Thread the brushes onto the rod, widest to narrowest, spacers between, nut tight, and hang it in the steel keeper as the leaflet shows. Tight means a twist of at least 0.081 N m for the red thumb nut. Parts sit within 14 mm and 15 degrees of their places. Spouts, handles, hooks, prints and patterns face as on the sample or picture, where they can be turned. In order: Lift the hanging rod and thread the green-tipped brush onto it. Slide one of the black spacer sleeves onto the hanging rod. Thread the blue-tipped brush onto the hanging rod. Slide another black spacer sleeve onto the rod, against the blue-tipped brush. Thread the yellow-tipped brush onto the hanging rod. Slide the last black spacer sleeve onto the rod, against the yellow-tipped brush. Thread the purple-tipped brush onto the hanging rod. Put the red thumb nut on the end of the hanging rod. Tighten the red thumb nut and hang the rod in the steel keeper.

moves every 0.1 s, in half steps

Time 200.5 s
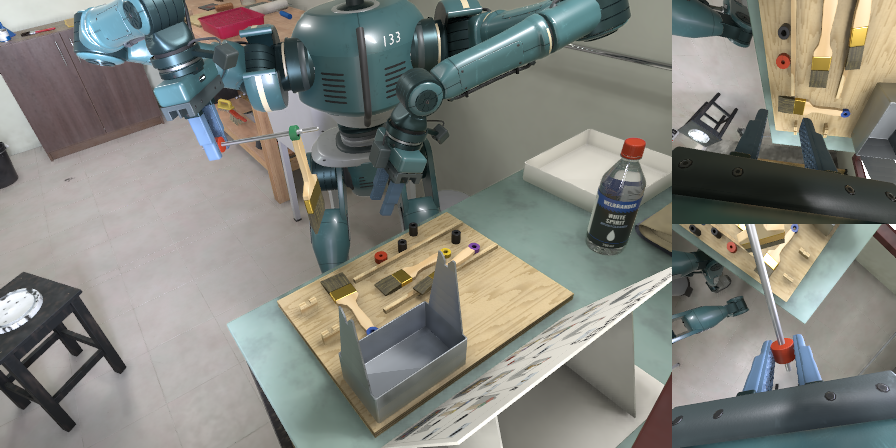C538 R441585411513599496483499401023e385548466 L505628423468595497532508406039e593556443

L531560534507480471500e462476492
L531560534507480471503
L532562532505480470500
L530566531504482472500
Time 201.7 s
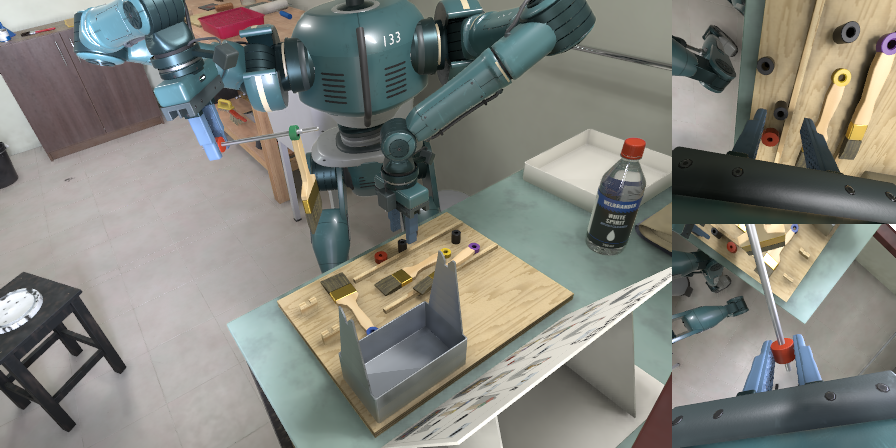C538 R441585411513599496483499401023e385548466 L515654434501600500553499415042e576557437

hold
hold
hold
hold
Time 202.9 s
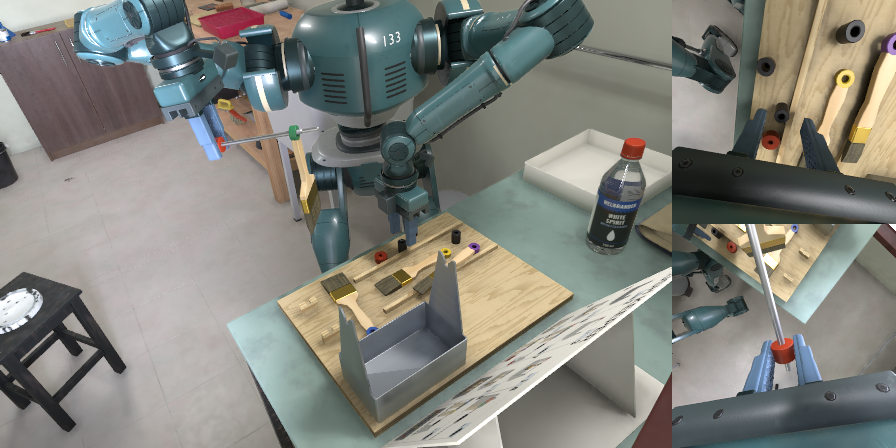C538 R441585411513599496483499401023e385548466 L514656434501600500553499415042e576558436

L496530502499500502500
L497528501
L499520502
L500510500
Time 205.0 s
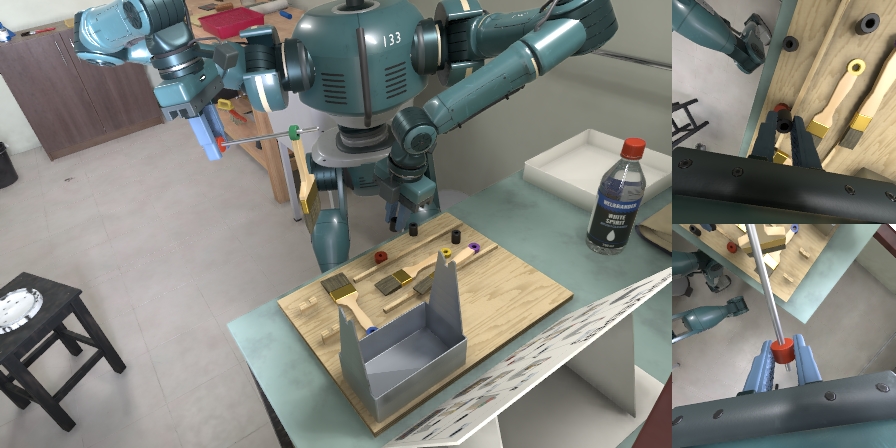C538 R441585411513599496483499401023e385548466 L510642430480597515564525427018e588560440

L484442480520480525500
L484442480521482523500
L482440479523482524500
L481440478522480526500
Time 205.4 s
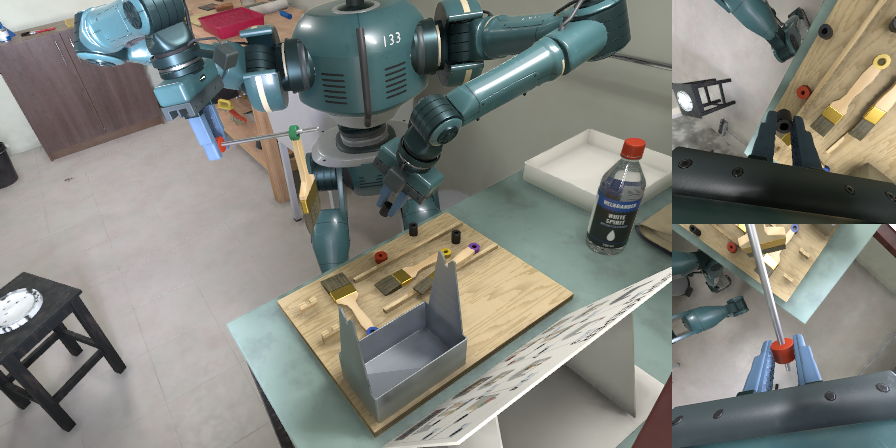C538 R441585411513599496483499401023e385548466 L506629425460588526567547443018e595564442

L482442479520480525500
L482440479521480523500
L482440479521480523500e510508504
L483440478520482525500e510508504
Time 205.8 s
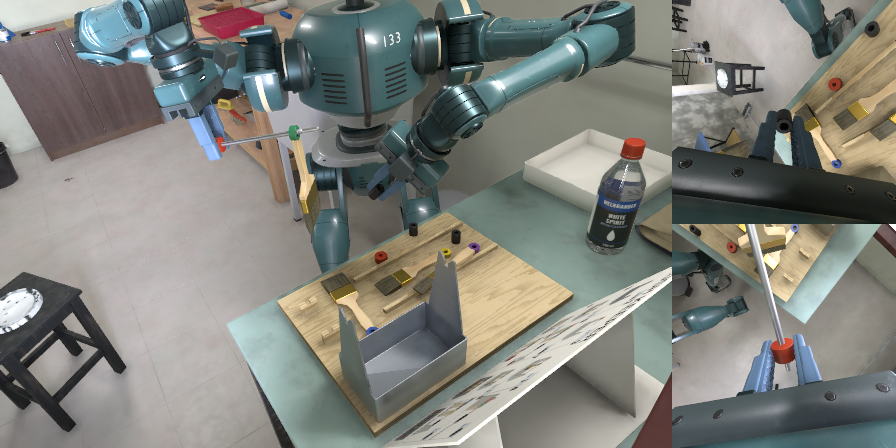C538 R441585411513599496483499401023e385548466 L503616421441574531564567462018e598567443

L483438475520482525500
L483438475523480524500
L485438476523480524500
L485438476520480525500
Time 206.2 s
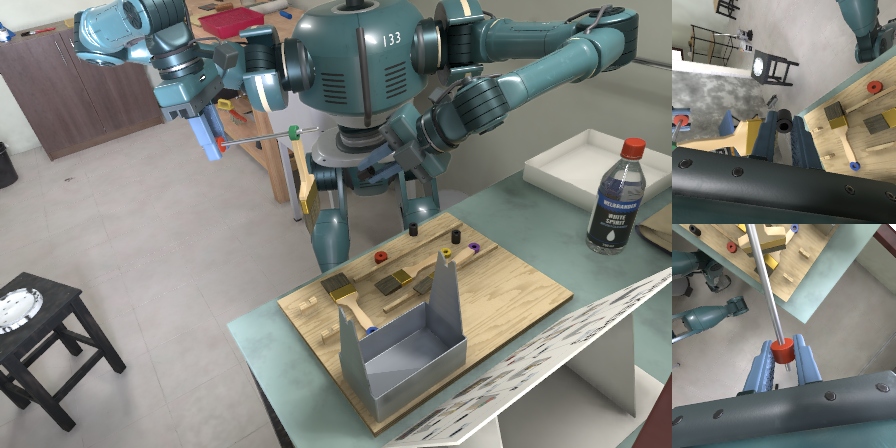C538 R441585411513599496483499401023e385548466 L499602415424556532554583483018e600570443

L485438476520480525500
L485438476520480525500
L486440474520482525500
L487436473520482525500
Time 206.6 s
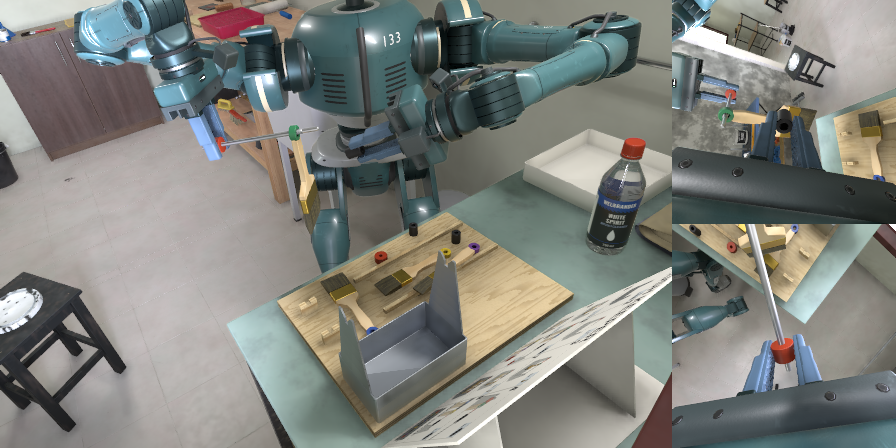C538 R441585411513599496483499401023e385548466 L496588410411536526539592504018e601573444

L486438474521480523500
L486440474521480523500
L490452479516486520500
L494466484510490514500e500500500
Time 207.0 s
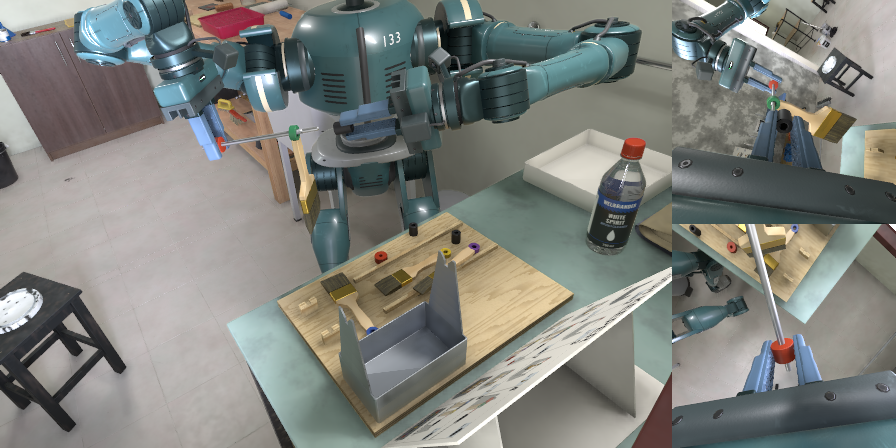C538 R441585411513599496483499401023e385548466 L493576404403518518521595522018e601575444

L495484492506494506500
L498494499
hold
hold
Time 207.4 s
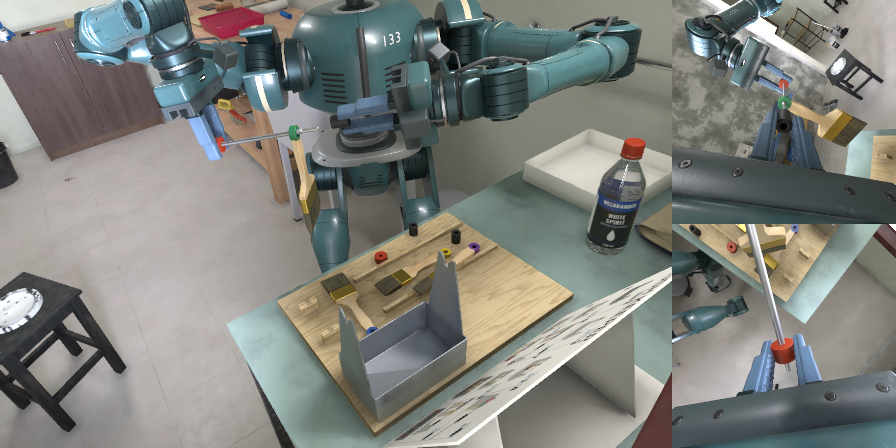C538 R441585411513599496483499401023e385548466 L492573403402515516518595524018e601574444

L491504499501500503500
L482508498
L478508498
L479506499
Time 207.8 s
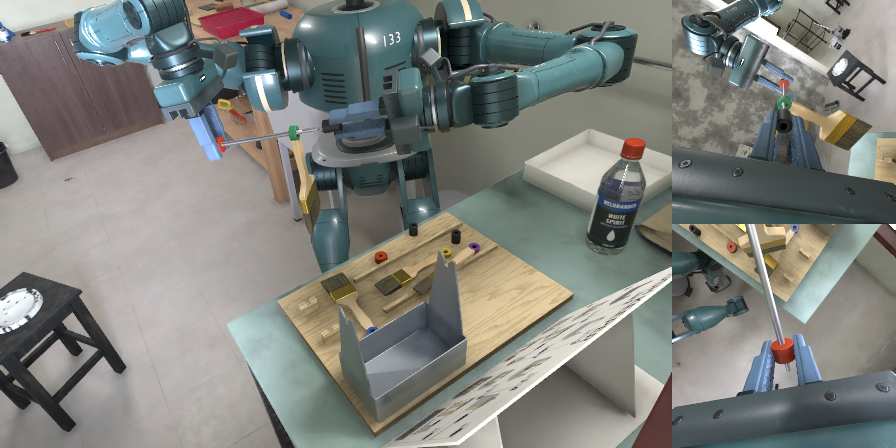C538 R441585411513599496483499401023e385548466 L489575403402513516517595525018e599575442

L480504501
L476504504
L468504506
L462504507
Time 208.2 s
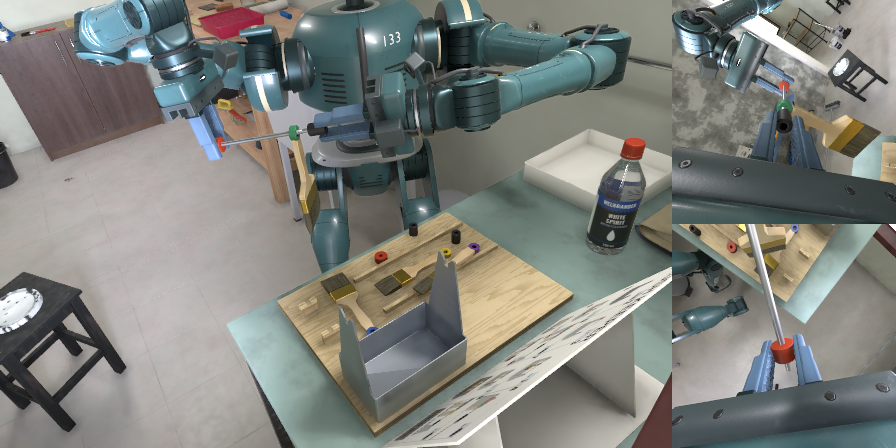C538 R441585411513599496483499401023e385548466 L482575403402513516517595525018e596575440

L460506507
L461506506
L468504506
L475504505
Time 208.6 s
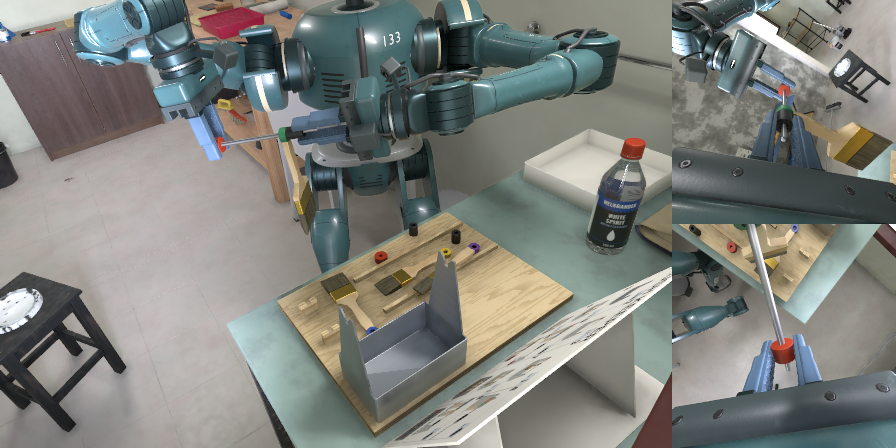C538 R441585411513599496483499401023e385548466 L475576405402513516517595525018e591575437

L486502503
hold
L500500500
hold
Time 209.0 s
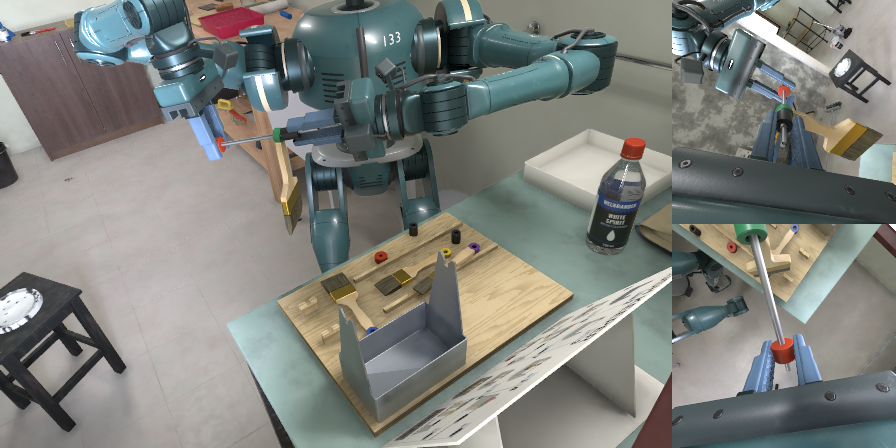C538 R441585411513599496483499401023e385548466 L473577405402513516517595525018e590575437

hold
hold
hold
hold
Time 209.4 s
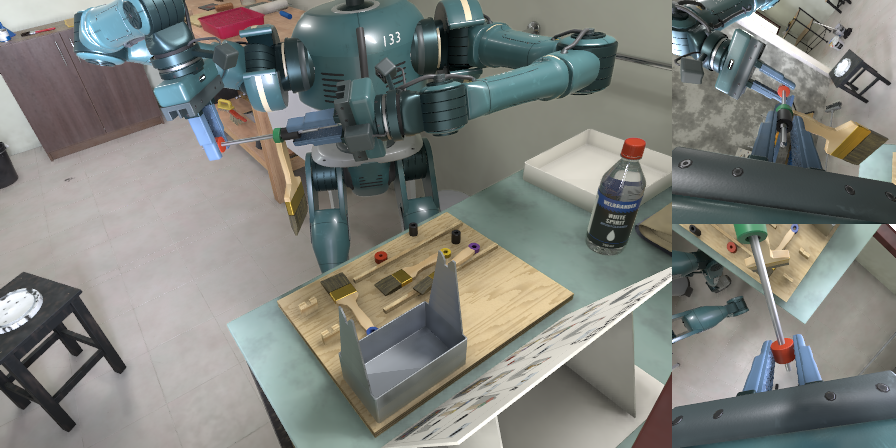C538 R441585411513599496483499401023e385548466 L473577405402513516517595525018e590575437

hold
hold
hold
hold
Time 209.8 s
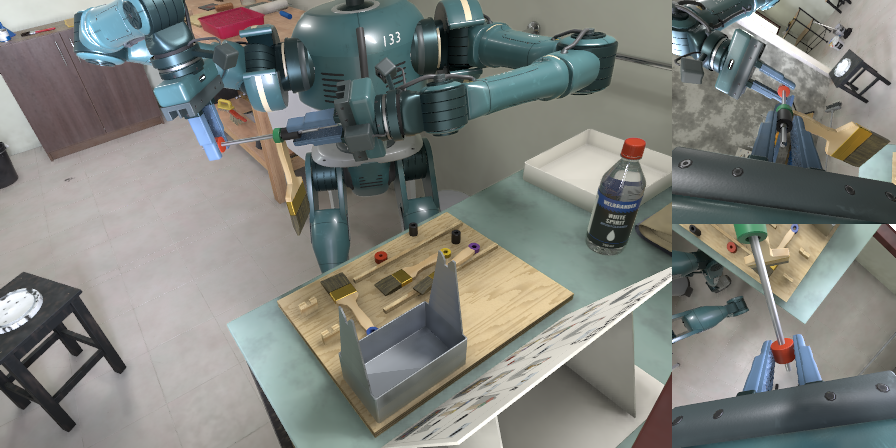C538 R441585411513599496483499401023e385548466 L473577405402513516517595525018e590575437

hold
hold
hold
hold
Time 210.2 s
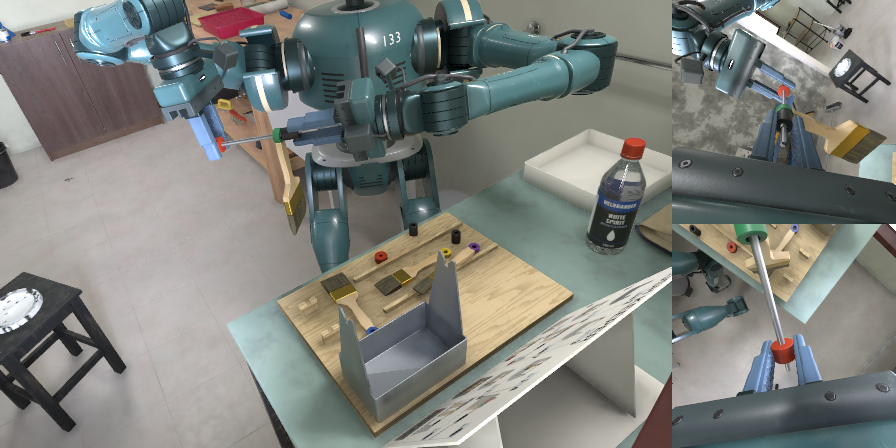C538 R441585411513599496483499401023e385548466 L473577405402513516517595525018e590575437

hold
hold
hold
hold
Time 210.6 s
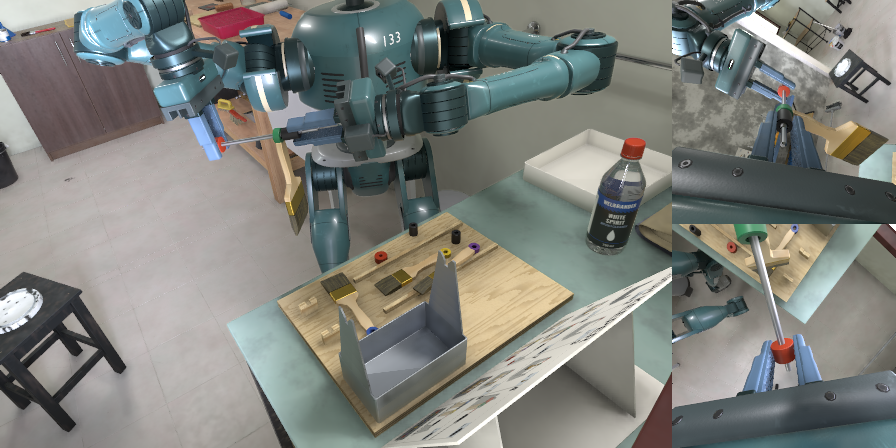C538 R441585411513599496483499401023e385548466 L473577405402513516517595525018e590575437

hold
L500500500500502500516
hold
hold
hold
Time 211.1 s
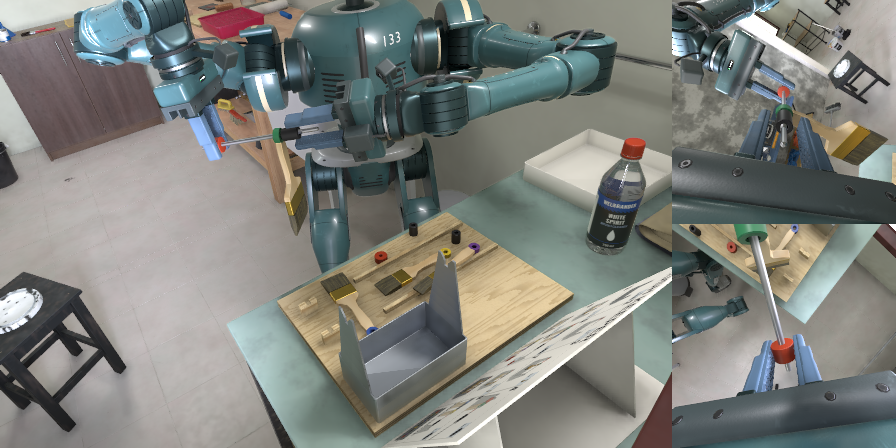C538 R441585411513599496483499401023e385548466 L473577405402513517517595525034e589575437

L506500499
L517498496
L535496494
L558494492
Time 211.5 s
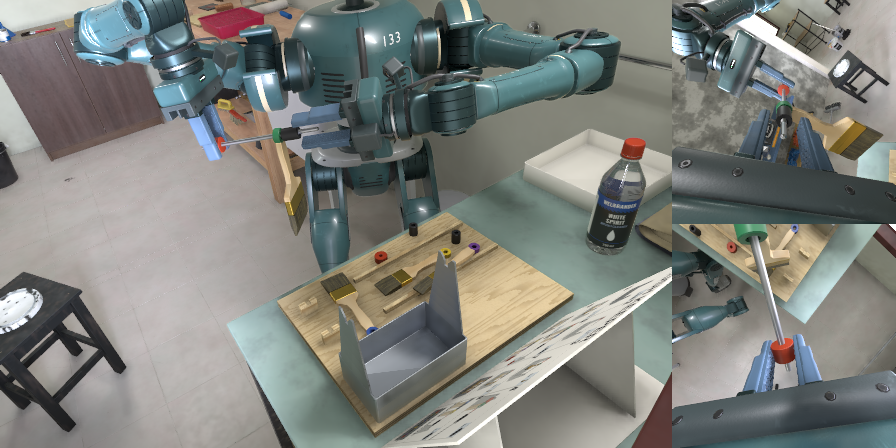C538 R441585411513599496483499401023e385548466 L477576404402513517517595525034e592576438

L564504486502498494500
L546530480505498482500
L521554478505498470503
R498500499 L502566478505498466500
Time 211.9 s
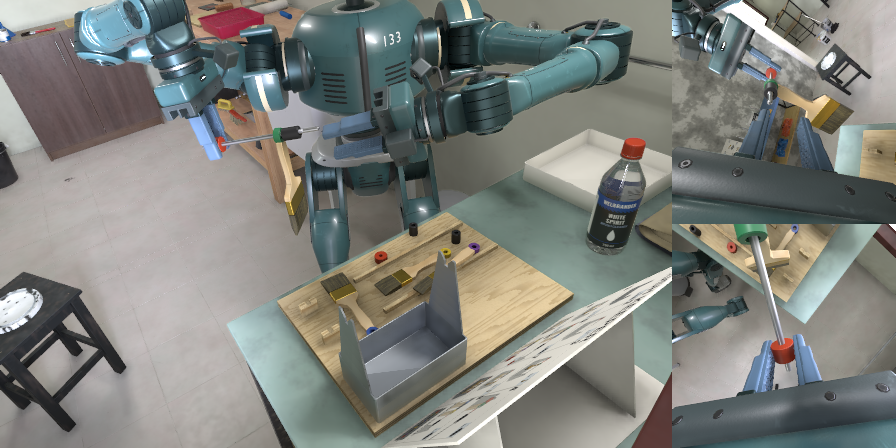C538 R441585411513599496483499401023e385548466 L487582400405525516529592527034e596573441

L497568479507498464500e465464487
L497570479508498462500e460460489
L496568481507496464500
L497570482507496464500
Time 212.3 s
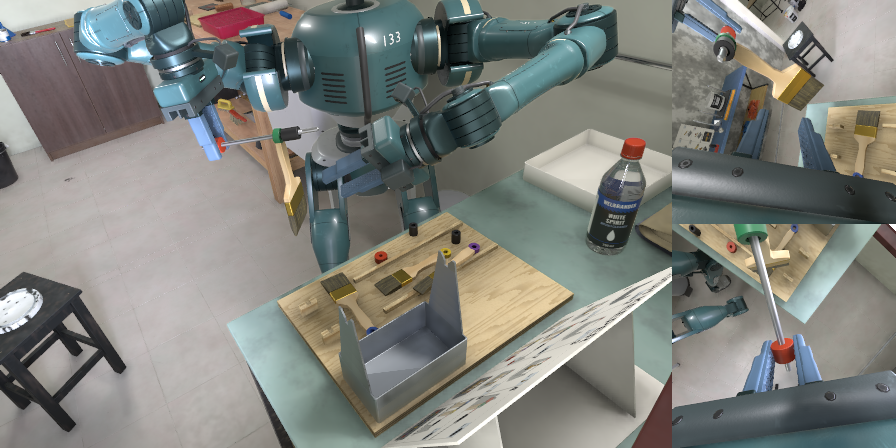C538 R441585411513599496483499401023e385548466 L487598396415549516552579533037e588565438

L501570484505498463500
L501568487505498463500
L500570488507496464500
L501570491507496464500
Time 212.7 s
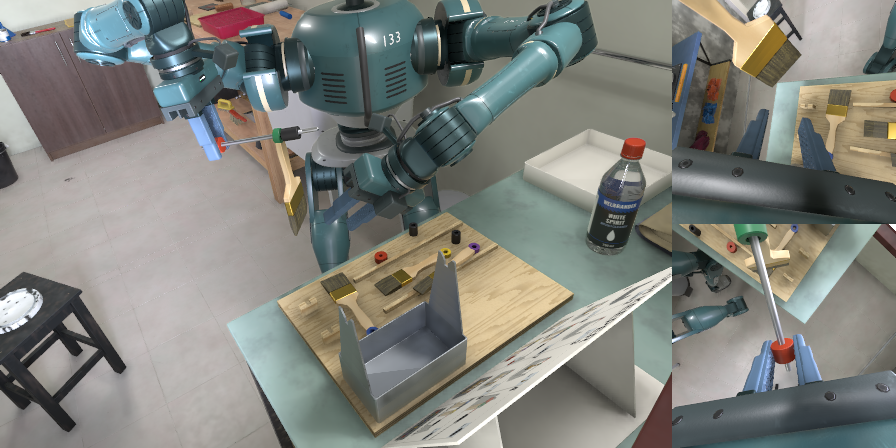C538 R441585411513599496483499401023e385548466 L487613393431570518571560537037e577562435

L504568493507498464503
L506568494507498464500
L505568496507496464500
L507568497505496466500
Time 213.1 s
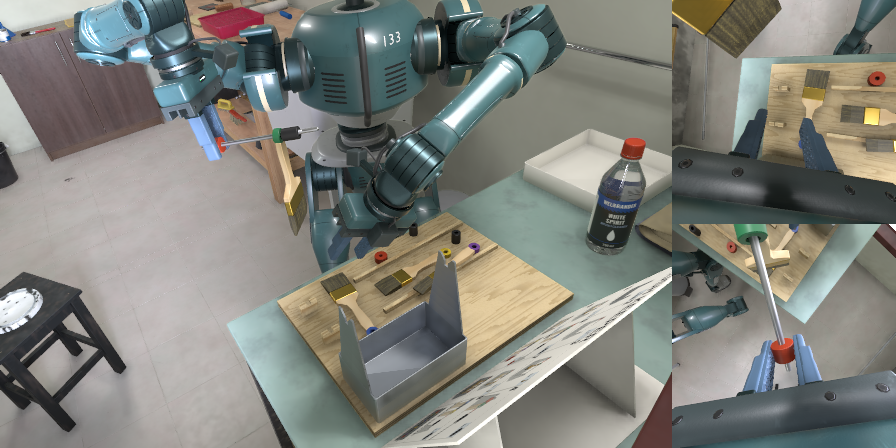C538 R441585411513599496483499401023e385548466 L488628391452586521583536542040e564563433

L508570498505498466500
L507572500507498464500
L506574499505498466500
L506578499505498470500e443560497
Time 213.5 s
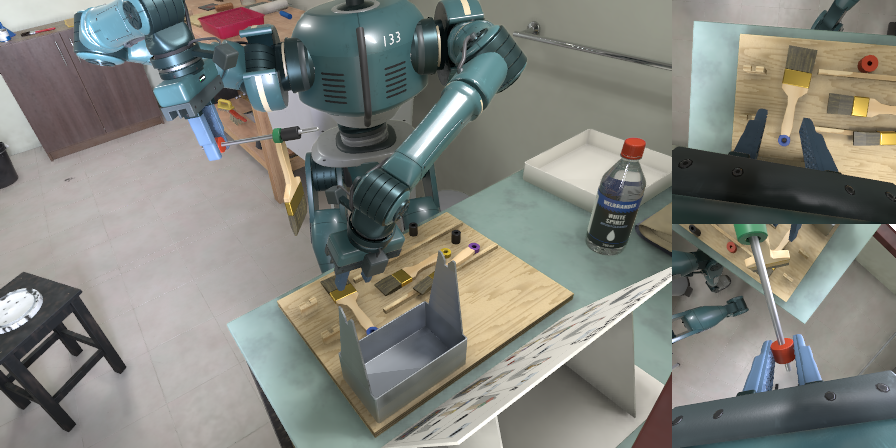C538 R441585411513599496483499401023e385548466 L489644391476594525589511544040e549569432

L506572499503498476500e459568497
L503552499501498487500e478554498
L500530500e497534498
L500512500e503512499
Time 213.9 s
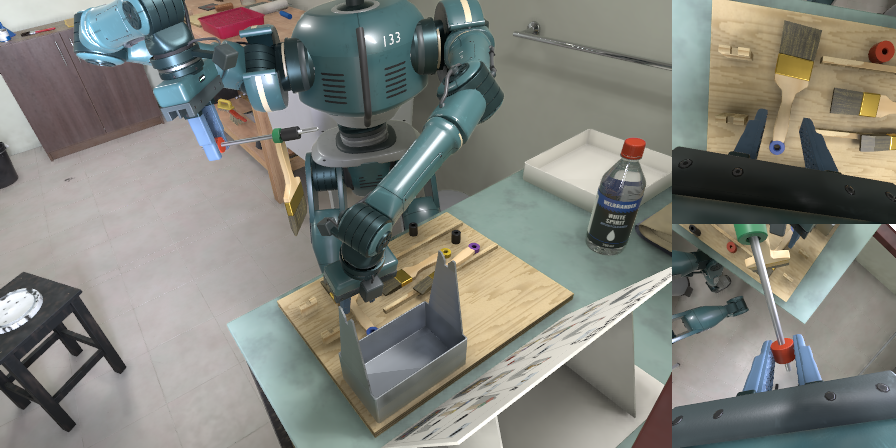C538 R441585411513599496483499401023e385548466 L490656391487596526589500545040e544581431

hold
hold
L500500500
L502504501
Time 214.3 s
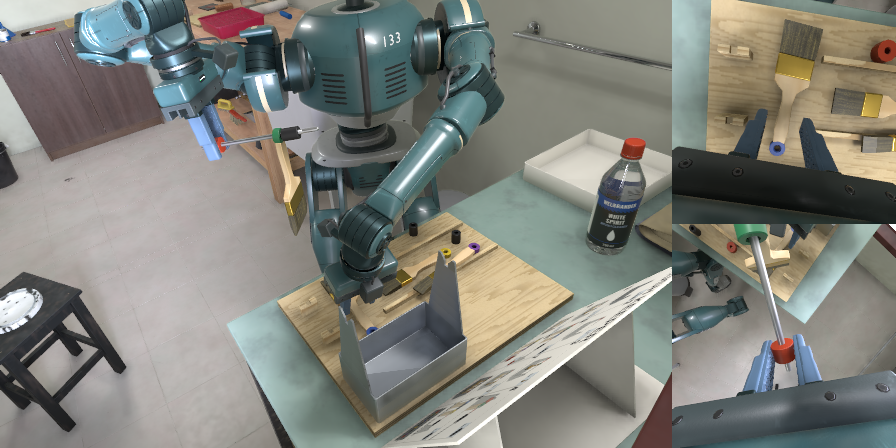C538 R441585411513599496483499401023e385548466 L490656391487596526589500545040e544581431

L503510499
L503518499499498497500
L503526499
L501530498
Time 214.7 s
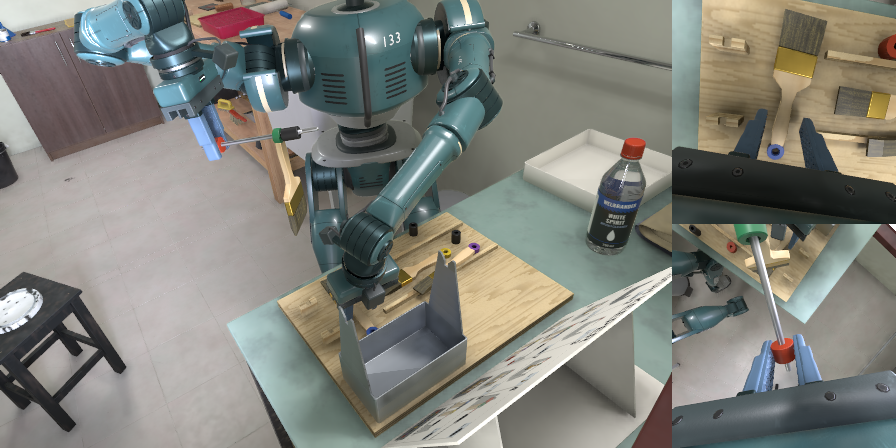C538 R441585411513599496483499401023e385548466 L491661391488596525589499546040e543583431

L500526500
L500516500
hold
hold
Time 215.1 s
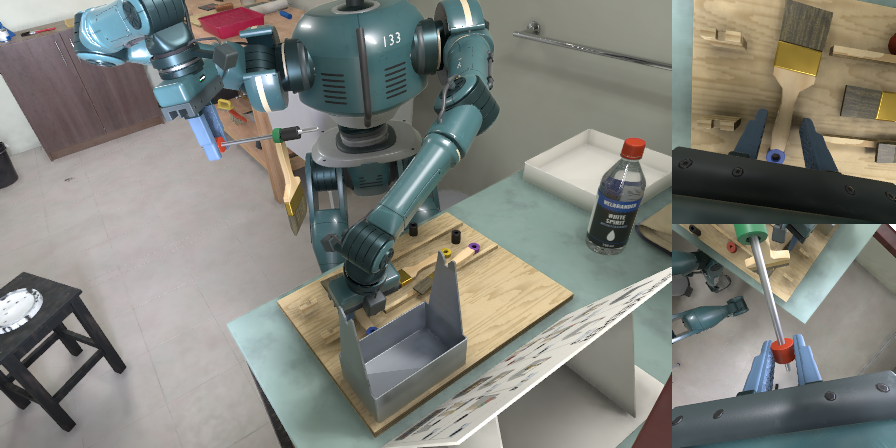C538 R441585411513599496483499401023e385548466 L491664391488596525589499546040e543586432

L500500500500498500460
hold
hold
hold
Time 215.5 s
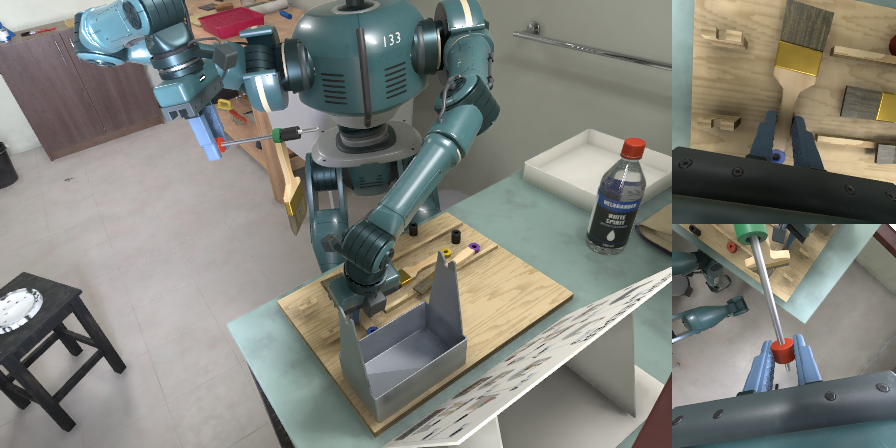C538 R441585411513599496483499401023e385548466 L491664391488596525588499547019e543586432

hold
hold
hold
L500490500499502502500
L500476500
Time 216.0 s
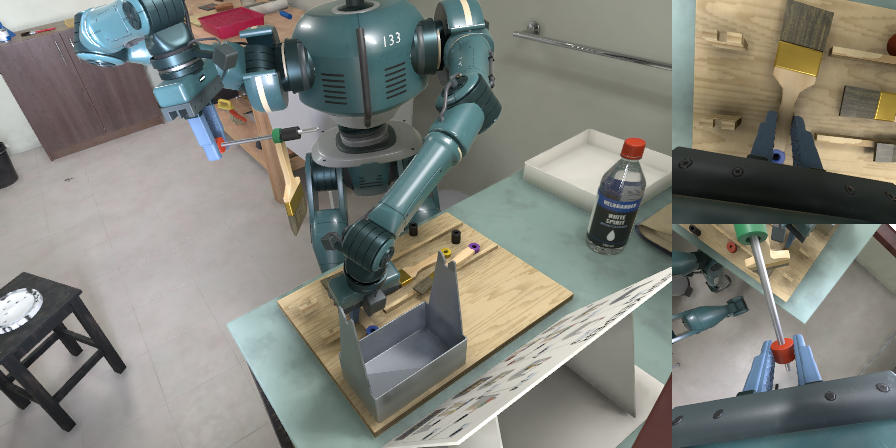C538 R441585411513599496483499401023e385548466 L491663391487596525589500546019e543585431

L502460501492508505500
L501448503486518510500
L503450502482524513500
L501458503481526514500
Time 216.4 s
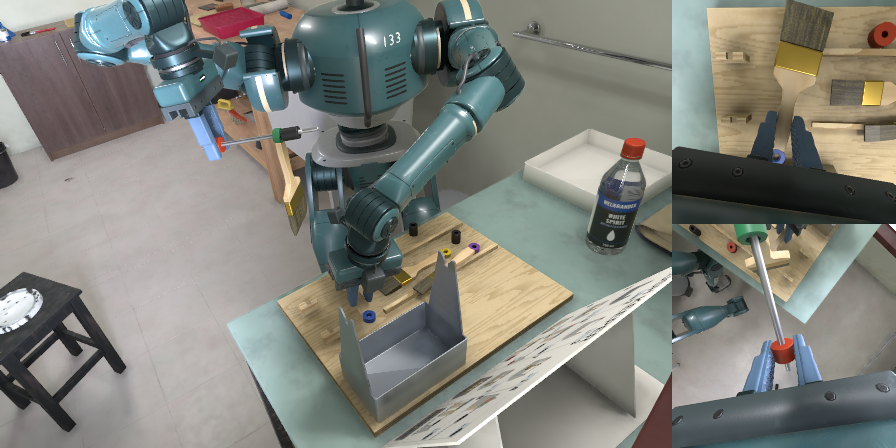C538 R441585411513599496483499401023e385548466 L491652391483597516594511533019e551575431

L501464503480526516500
L501466503480526516500
L501464503480526516500
L501464503479526515500
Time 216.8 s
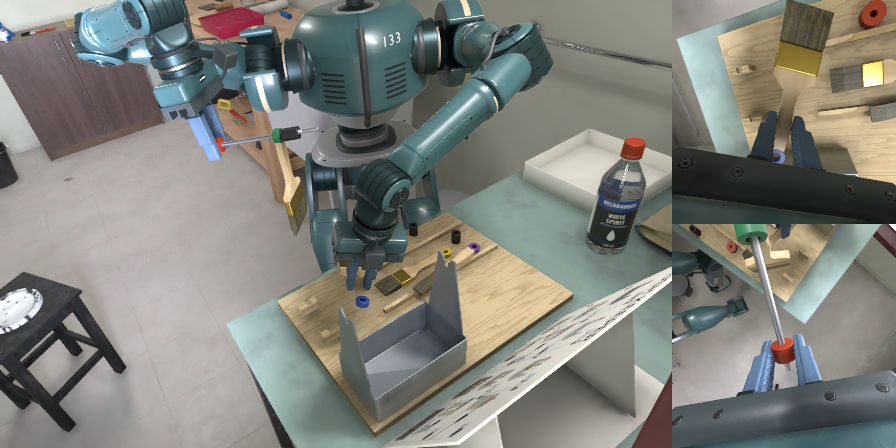C538 R441585411513599496483499401023e385548466 L491644392473596505596526510019e561568431

L501464503479526515500
L501464503480526516500
L500464504480526516500
L500464504479526515500
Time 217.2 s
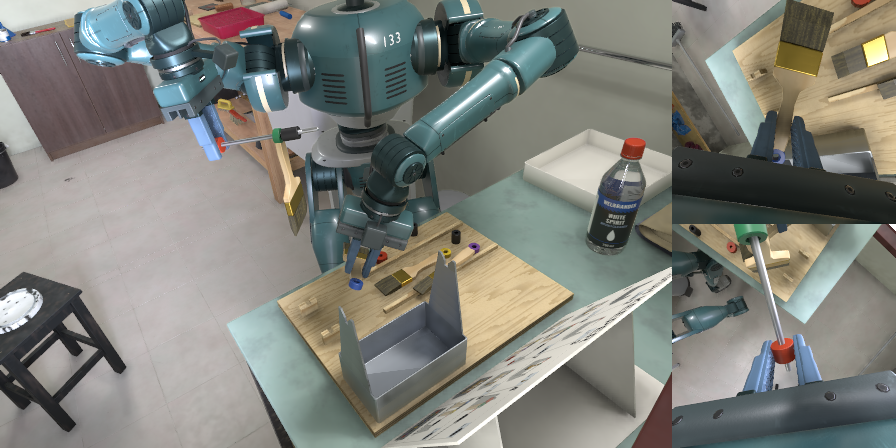C538 R441585411513599496483499401023e385548466 L491636392462592496592537486019e571564433

L500464504480526513500
L500464504481526514500
L500464504480526516500
L500464504480526516500
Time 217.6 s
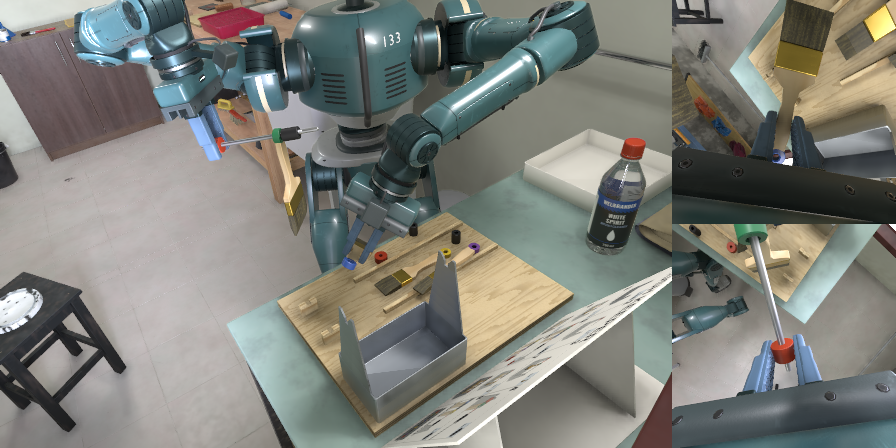C538 R441585411513599496483499401023e385548466 L491628393451587491582543462019e579563436

L501464506480526516500
L501464506479526515500
L501464506479526515500
L498462506480526516500
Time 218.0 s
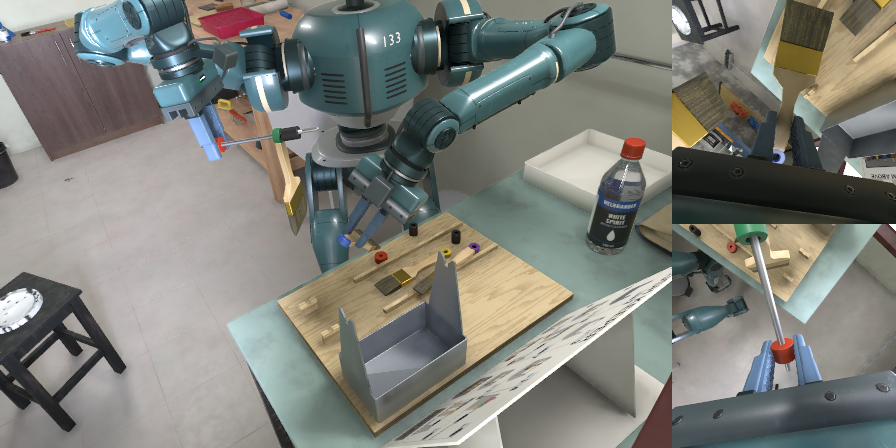C538 R441585411513599496483499401023e385548466 L491620394439579489567543440019e588565438

L500462507480528516500
L500464507480526513500
L500462507479526515500
L500462507480526516500
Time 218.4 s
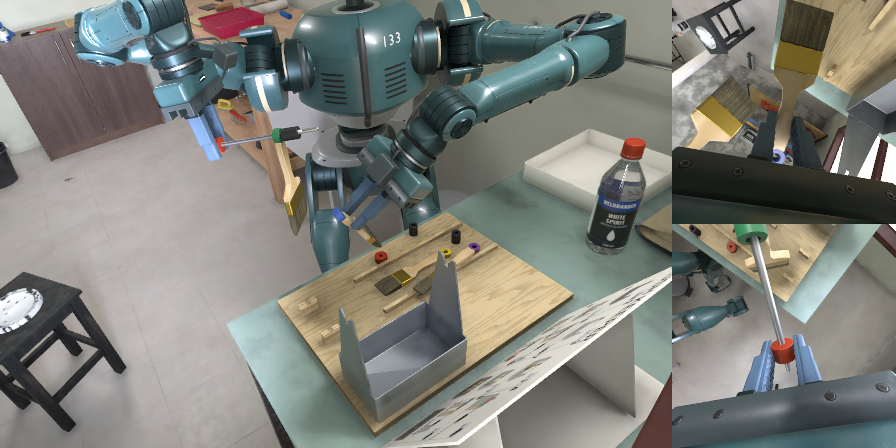C538 R441585411513599496483499401023e385548466 L491612396429569490548539421019e594570440

L500462507480526516500e519516507
L499462509479526515500e516518505
L502462508479526515500e514524504
L502464508480528516500
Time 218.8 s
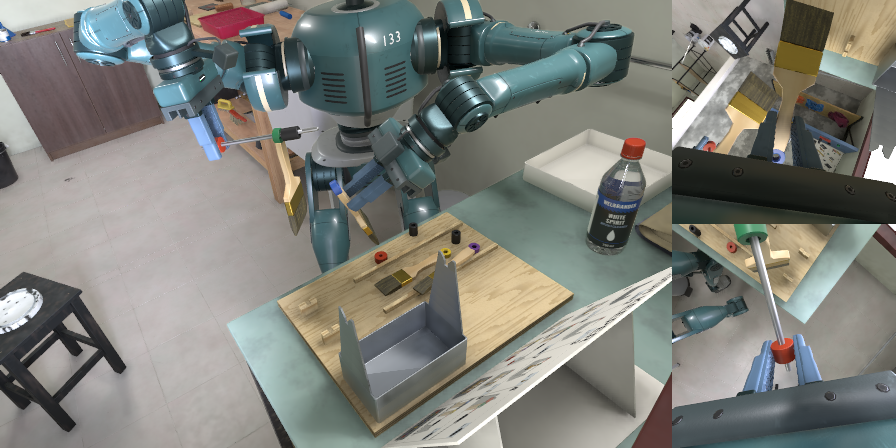C538 R441585411513599496483499401023e385548466 L491604398420559495527530408019e598574441

L502464508480526516500
L501462510479526515500
L501462510479526515500
L501462510480526516500
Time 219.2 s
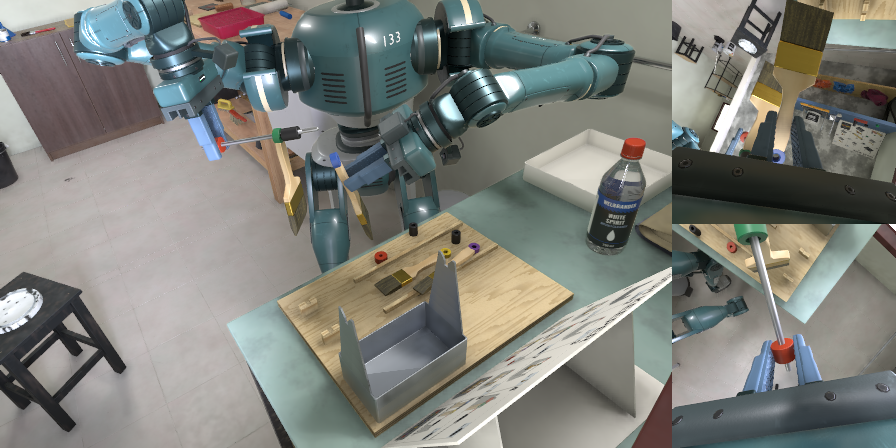C538 R441585411513599496483499401023e385548466 L492595400413550504505516401019e599580441

L502462511480526516500
L502464511480526513500
L502470508484522511500
L501478506487516509500
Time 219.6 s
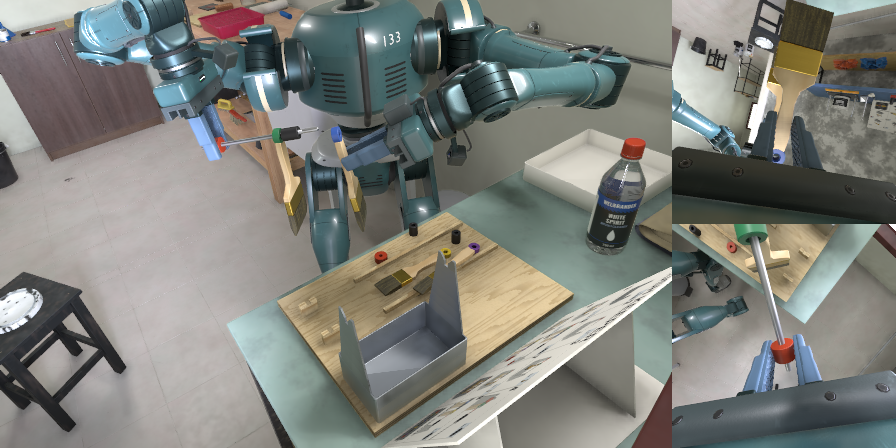C538 R441585411513599496483499401023e385548466 L492588402410542513487503401019e597584440

L501488503494508506500
hold
hold
L490498501498500499500
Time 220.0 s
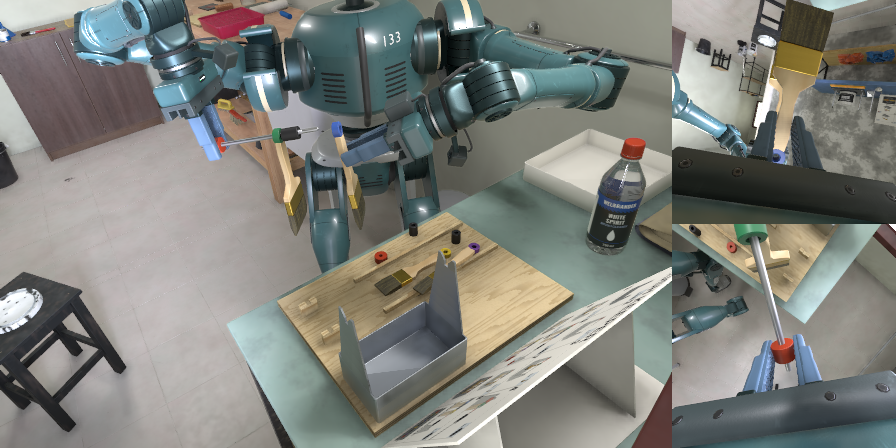C538 R441585411513599496483499401023e385548466 L492587402410541514485501401019e597585440

L479496503
L475496503498502499500
L477498502
L477500502
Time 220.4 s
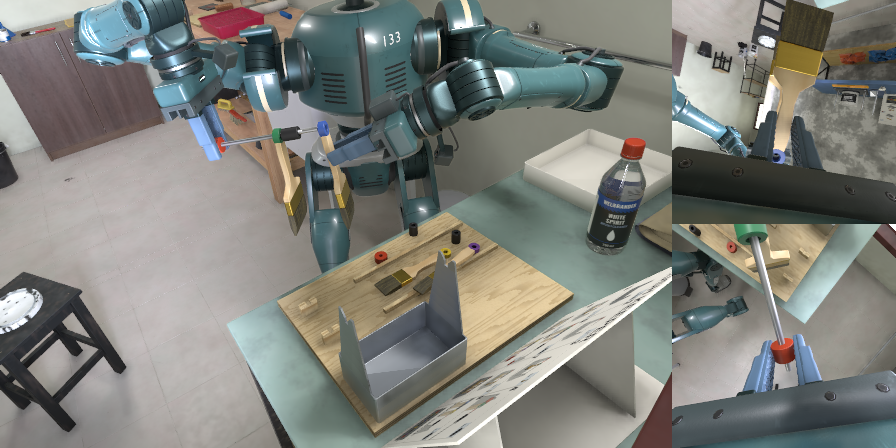C538 R441585411513599496483499401023e385548466 L487587403410542515483500401019e593584438

L476502504
L468504506
L461506508
L465504506
